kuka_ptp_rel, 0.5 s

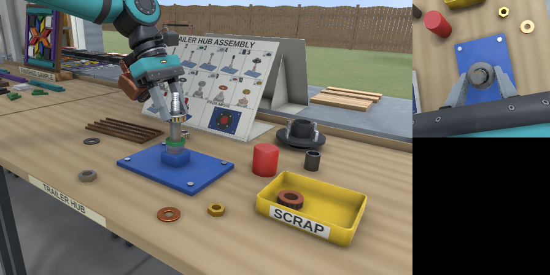R joints 17 -8 114 -29 66 -102, 545 -255 130, 3 -47 -88, -100 -7 0, 46. Base. Camera 77 -719 325, 73 58 -36, 63 -77 3

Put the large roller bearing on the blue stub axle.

PTP_REL {A1 -0.08, A2 0.79, A3 2.60, A4 -0.97, A5 -2.81, A6 2.01}
GRIP(36.8)
